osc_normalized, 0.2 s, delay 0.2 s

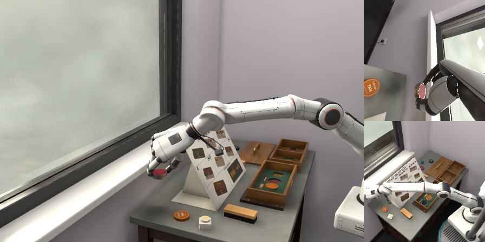R 705 600 166, 54 -22 -81, 38 93 1, 29, tips 21 32 176, 22 102 178, 9 64 89, -14 60 80, -31 60 72. Base. Camera -90 1534 703, 58 -77 -27, -80 -60 1

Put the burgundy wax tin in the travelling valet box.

[-0.171, -0.090, 0.100, 0.005, 0.001, -0.193, 0.79, 0.000, 0.000, 0.000, 0.000, 0.000, 0.000, 0.000, 0.000, 0.000, 0.000, 0.000, 0.000, 0.000, 0.000, 0.000, 0.000, 0.000, 0.000]
